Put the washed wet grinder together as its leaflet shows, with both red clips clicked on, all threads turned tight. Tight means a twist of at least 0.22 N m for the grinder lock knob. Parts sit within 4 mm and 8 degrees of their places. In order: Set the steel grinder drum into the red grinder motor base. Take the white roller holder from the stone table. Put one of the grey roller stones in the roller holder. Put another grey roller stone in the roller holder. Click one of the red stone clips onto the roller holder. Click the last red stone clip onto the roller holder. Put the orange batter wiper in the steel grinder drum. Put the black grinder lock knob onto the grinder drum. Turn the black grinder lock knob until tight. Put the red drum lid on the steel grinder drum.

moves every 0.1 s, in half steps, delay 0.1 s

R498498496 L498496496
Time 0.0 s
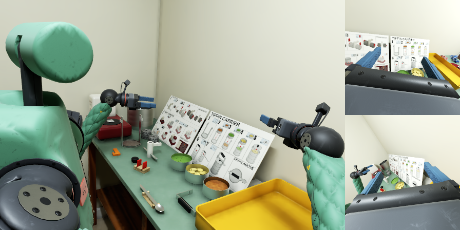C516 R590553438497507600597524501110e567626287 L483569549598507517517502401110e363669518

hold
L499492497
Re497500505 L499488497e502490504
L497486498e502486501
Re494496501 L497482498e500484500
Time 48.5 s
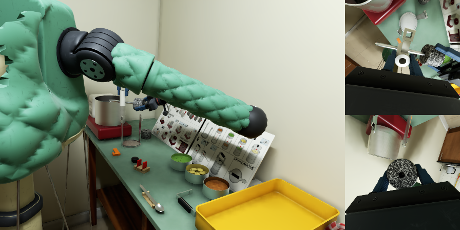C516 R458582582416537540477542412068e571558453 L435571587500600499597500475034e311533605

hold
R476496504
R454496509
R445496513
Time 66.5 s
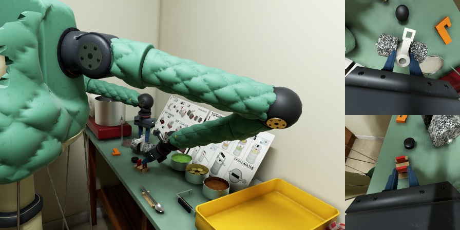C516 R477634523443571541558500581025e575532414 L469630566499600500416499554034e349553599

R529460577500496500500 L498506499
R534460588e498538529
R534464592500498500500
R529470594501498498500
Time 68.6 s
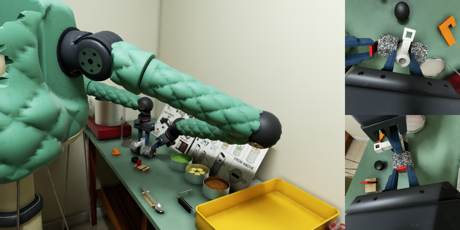C516 R485633556441571538554500584025e571556427 L469632566500600500416500554034e349554599

R498506499498498499500
R498506499
R498506499
R498506499
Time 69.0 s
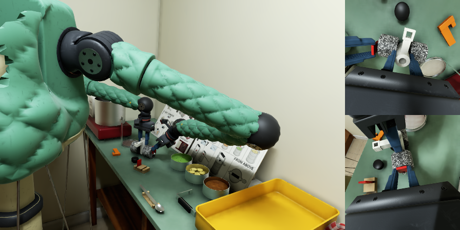C516 R485635556441572537553500585025e571557428 L469632566500600500416500554034e349554599

hold
hold
hold
R497504498
R497512498
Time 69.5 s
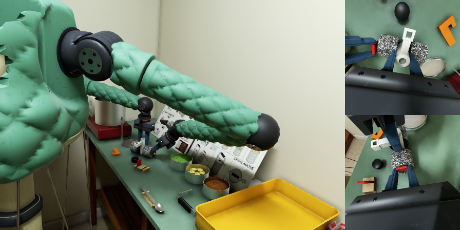C516 R485636556441572537553500585025e570558428 L469632566500600500416500554034e349554599

R497516498
R498518499
R498518499 L497498498498502499500
hold
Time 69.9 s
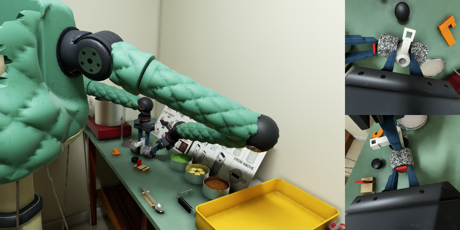C516 R485637556440570538553500585025e570559428 L469632566500600501416500554034e349554599

hold
hold
hold
hold
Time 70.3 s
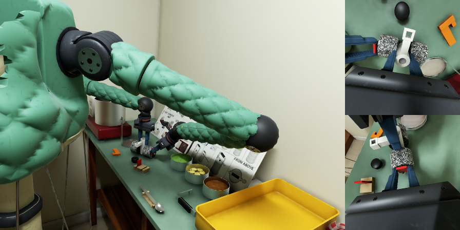C516 R485637557440570538553500585025e570559428 L469632566500600501416500554034e349554599

hold
R496504495
R496494495
R497492498
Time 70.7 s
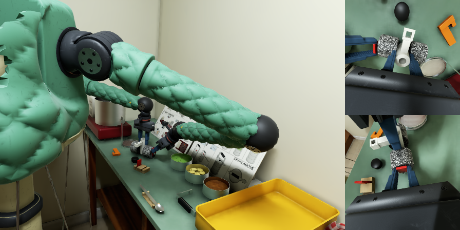C516 R485637556441571538554500584025e570559428 L469632566500600500416500555034e349554599

hold
R497492498
hold
hold
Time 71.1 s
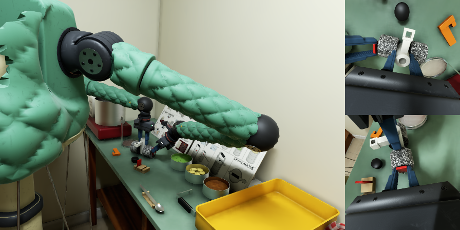C516 R485637556441572537553500584025e570558428 L469632566501600499416501555034e348554599

hold
L498500499
R498494499502500501517
hold
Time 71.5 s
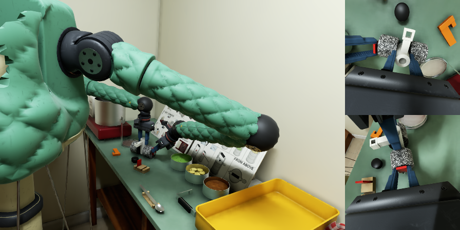C516 R485637556441572537553500584025e570558428 L469632566501600499416501555034e348554599

R497494498500500500500
hold
R499496497
R514480490
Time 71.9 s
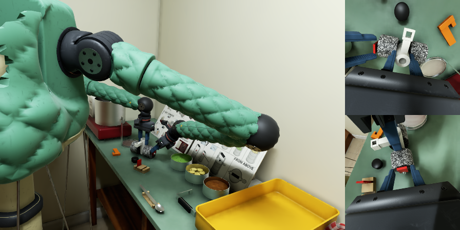C516 R485636556441572537553500585042e570558428 L469632566500600500416500555034e349554599

R526464481
R532456475
R527460477
R516474486
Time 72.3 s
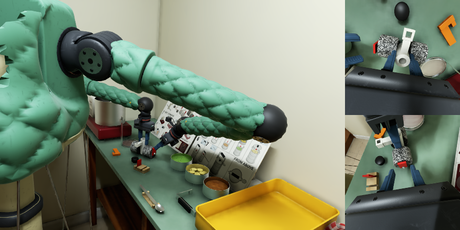C516 R491628552441572537554500584042e574546424 L469632566500600500416500555034e349554599

hold
R498498499
hold
hold
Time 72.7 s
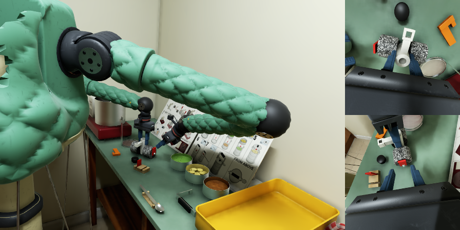C516 R492627552441572537553500584042e574545423 L469632566500600500416500555034e349554599

hold
R479484466500502500508 L497494498500460500500
R462470433 L497490498500422500500e500540486
R453462416502502501500 L498486496500408500500
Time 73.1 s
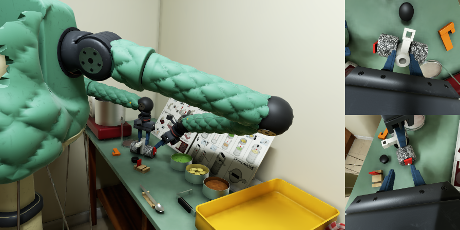C516 R489625545442572538554500584050e575539420 L469632566500600500404500529034e348557598

R449462409502504501500 L497482498500406500500
R446468409 L498480499500408500500
R445482418499502502500 L499480497500410500500
R453514447501504503500 L499480497500410500500
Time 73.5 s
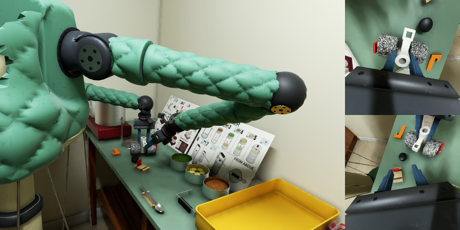C516 R478619526442571540556500583050e577521415 L468630566499600499408499460034e346565595

R464540478 L498480499501408498500e501544479
R480534494 L498482499501408498500e500546477
L498482499500406500500
L498480499500408500500
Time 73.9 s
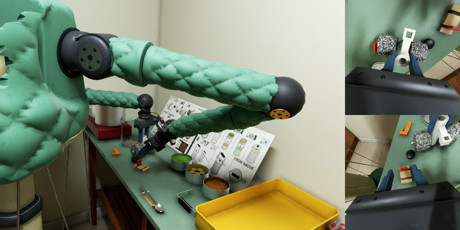C516 R474625524442570541557500582050e576527415 L469627566500600499456499410034e344574590

L498480496500408500500
L498480496500408500500
L497482498500406500500
L498484499500408500500e511548467
